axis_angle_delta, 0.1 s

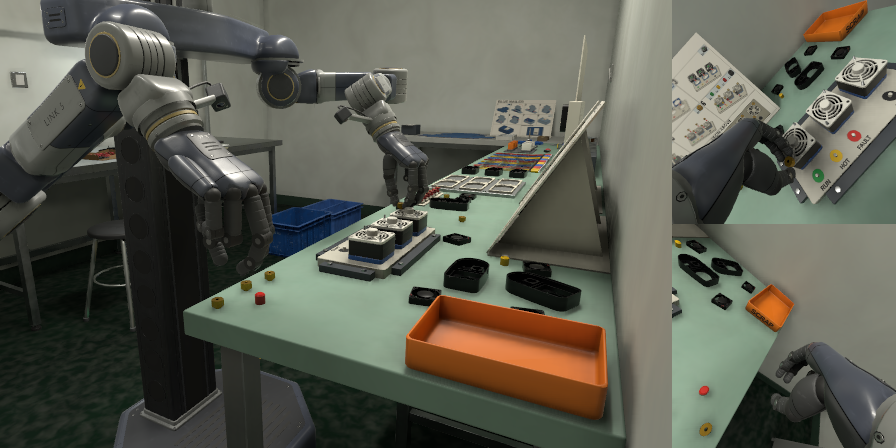R 450 -415 100, 0 0 -100, 100 0 0, 23, tips 15 28 124, 24 66 126, 6 66 125, -10 40 66, -22 39 59. L 462 86 69, 0 0 -100, -96 27 0, 15, tips 14 -32 124, 24 -62 125, 6 -61 125, -10 -43 58, -22 -41 52. Base. Camera 775 -791 267, -45 85 -26, 88 47 0

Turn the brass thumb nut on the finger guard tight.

right position: 0.0 0.0 0.0; gripper: 2.3; thumb: 0.0 0.0 0.0; index: 0.0 0.0 0.0; middle: 0.0 0.0 0.0; ring: 0.0 0.0 0.0; little: 0.0 0.0 0.1
left position: 0.0 -0.1 0.0; rotation: 0.00 0.00 1.00 25.5; gripper: 1.6; thumb: 0.1 0.1 0.0; index: 0.0 -0.1 0.0; middle: 0.1 -0.1 0.0; ring: 0.0 0.2 0.3; little: 0.0 0.1 0.2
base: 0.0 0.0 0.0
